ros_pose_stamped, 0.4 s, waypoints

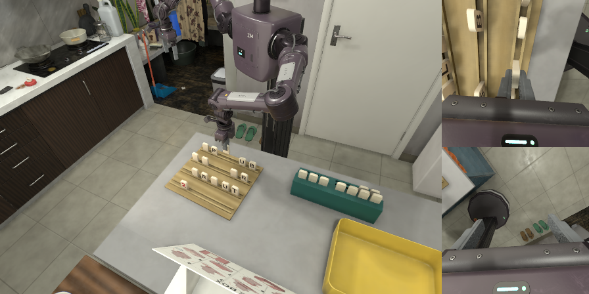R 354 -372 389, 0 0 -100, 0 -100 0, 110. L 366 140 99, 0 0 -100, -89 -46 0, 11. Base. Camera 826 894 943, -36 -63 -69, -83 55 -6
right_pose: {position: {x: 0.3542, y: -0.3724, z: 0.3887}, orientation: {x: -1.000, y: 0.000, z: 0.001, w: 0.001}}
right_gripper: {position: 0.1100}
left_pose: {position: {x: 0.3664, y: 0.1401, z: 0.0990}, orientation: {x: 0.854, y: -0.520, z: 0.001, w: 0.001}}
left_gripper: {position: 0.0108}
base: {forward: 0.0000, left: 0.0000, turn_left: 0.000}

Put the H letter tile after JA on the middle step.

right_pose: {position: {x: 0.3542, y: -0.3711, z: 0.3892}, orientation: {x: -1.000, y: 0.000, z: 0.001, w: 0.001}}
left_pose: {position: {x: 0.3263, y: 0.2510, z: 0.1389}, orientation: {x: 0.945, y: -0.326, z: 0.002, w: 0.000}}
left_gripper: {position: 0.0000}
base: {forward: -0.0003, left: 0.0002, turn_left: 0.000}
